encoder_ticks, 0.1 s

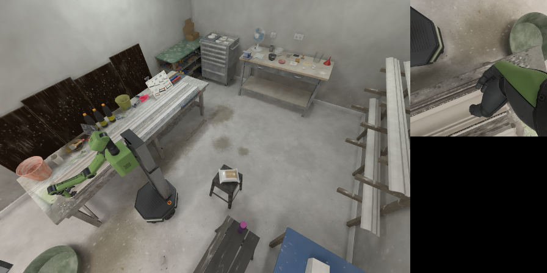R joints 42 16 59 -111 -56, 514 -364 835, -57 -54 -62, 44 43 -79, 39, tips 15 20 124, 21 74 126, 4 74 125, -12 74 121. Torso joints 690. Base. Camera 113 1064 2388, -46 -46 -76, -68 74 -4
2522,2235,2720,790,1415,39,15,20,124,21,74,126,4,74,125,-12,74,121,690,0,0,2048

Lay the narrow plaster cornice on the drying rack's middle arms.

2518,2236,2729,786,1415,39,15,20,124,21,74,126,4,73,125,-12,74,121,690,46,0,2033
